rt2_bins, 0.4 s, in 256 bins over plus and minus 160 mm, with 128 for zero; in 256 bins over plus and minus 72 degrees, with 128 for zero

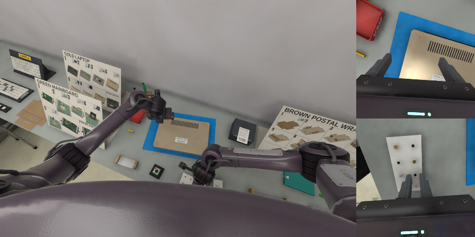R 251 -76 36, 0 0 -100, 96 -29 0, 16. L 532 131 138, 34 4 -94, 10 -99 0, 100. Base. Camera 124 7 813, 52 5 -85, 9 -100 0

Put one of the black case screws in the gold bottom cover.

0 128 128 120 129 128 128 219 128 128 128 128 128 128 23 128 128 128
